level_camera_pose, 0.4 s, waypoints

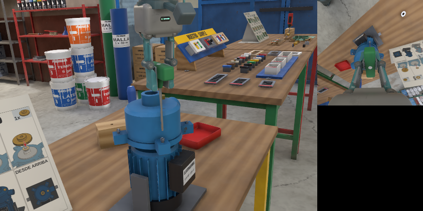R -4 128 533, -2 100 2, -89 -1 -45, 20. Base. Camera 451, -2 31 95, 100 5 0
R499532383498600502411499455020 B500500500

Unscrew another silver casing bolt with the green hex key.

R498531383501600503419499559011
